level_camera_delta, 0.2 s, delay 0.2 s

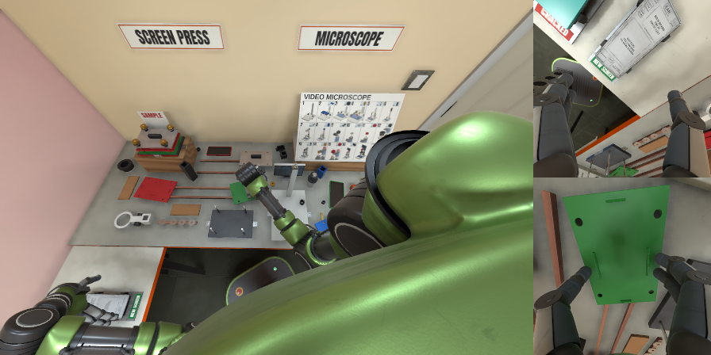R -88 781 422, 1 100 0, 30 0 -96, 87, tips 0 -52 146, 12 52 147, -12 52 147. L -526 690 -33, 0 100 0, -66 0 75, 126, tips 0 75 145, 12 -74 147, -12 -74 147. Base. Camera 823, 0 85 52, 100 0 0

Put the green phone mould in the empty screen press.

R499510500500500500499t500500500i500500500m500500500 L500500500 B500500500
